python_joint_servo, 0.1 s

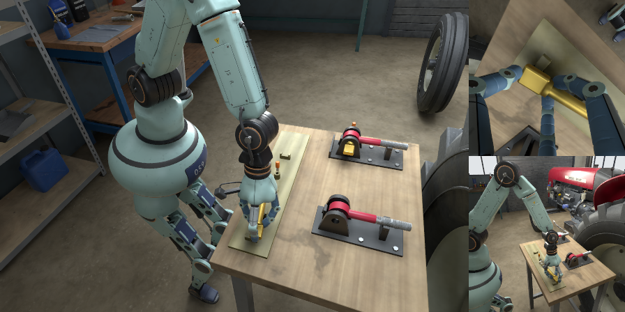R joints 25 23 125 -21 20 -104, 350 -220 40, 4 -21 -98, -15 97 -21, 35, tips 0 -44 146, 13 9 146, -14 9 146. Torso joints 279. Base. Camera 520 -659 671, -33 68 -65, 93 37 -9
arm.servo_j([0.432, 0.398, 2.178, -0.370, 0.345, -1.810])
arm.gripper.move(0.035)
arm.move_thumb(0.000, -0.044, 0.146)
arm.move_index(0.013, 0.009, 0.146)
arm.move_middle(-0.014, 0.009, 0.146)
torso.move(0.279)
base.move(0.000, 0.000, 0.000)

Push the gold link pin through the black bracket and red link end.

arm.servo_j([0.434, 0.382, 2.125, -0.314, 0.413, -1.854])
arm.gripper.move(0.020)
arm.move_thumb(0.000, -0.017, 0.138)
arm.move_index(-0.016, -0.009, 0.123)
arm.move_middle(0.016, -0.010, 0.122)
